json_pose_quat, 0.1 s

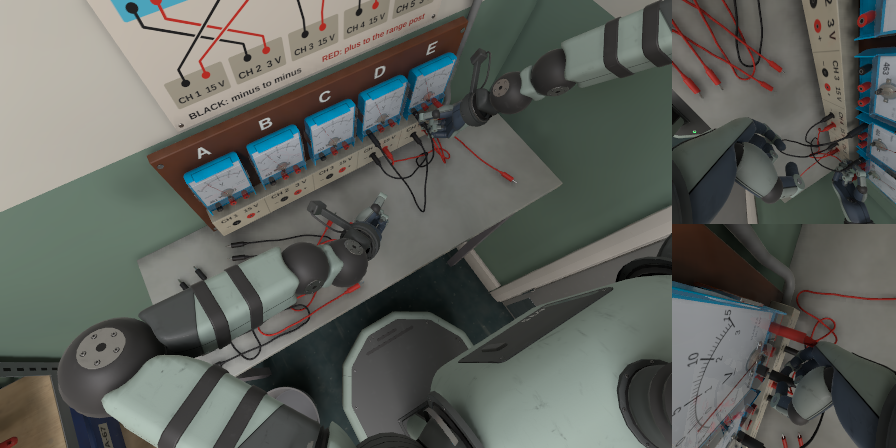R 541 -190 138, 58 75 -32, -2 -37 -93, 0, tips 11 31 89, 15 49 91, 5 38 53, -9 36 47. L 408 -13 167, 48 -88 -6, -2 -7 100, 11, tips 14 -23 90, 15 -56 91, 5 -36 63, -9 -34 55. Base. Camera 195 201 762, 33 -18 -93, -49 -87 -1
{"right": {"position": [0.541, -0.190, 0.138], "rotation": [0.531, -0.791, 0.178, -0.245], "gripper": 0.000, "thumb": [0.011, 0.031, 0.089], "index": [0.015, 0.049, 0.091], "middle": [0.005, 0.038, 0.053], "ring": [-0.009, 0.036, 0.047]}, "left": {"position": [0.408, -0.013, 0.167], "rotation": [0.661, 0.709, 0.161, 0.186], "gripper": 0.011, "thumb": [0.014, -0.023, 0.090], "index": [0.015, -0.056, 0.091], "middle": [0.005, -0.036, 0.063], "ring": [-0.009, -0.034, 0.055]}, "base": [0.000, 0.000, 0.000]}

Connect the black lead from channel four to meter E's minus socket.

{"right": {"position": [0.555, -0.191, 0.144], "rotation": [0.535, -0.789, 0.169, -0.248], "thumb": [0.017, 0.047, 0.081], "index": [0.019, 0.033, 0.081], "middle": [0.005, 0.038, 0.052]}, "left": {"position": [0.409, -0.014, 0.166], "rotation": [0.661, 0.709, 0.162, 0.185], "index": [0.014, -0.056, 0.091], "ring": [-0.009, -0.034, 0.056]}}
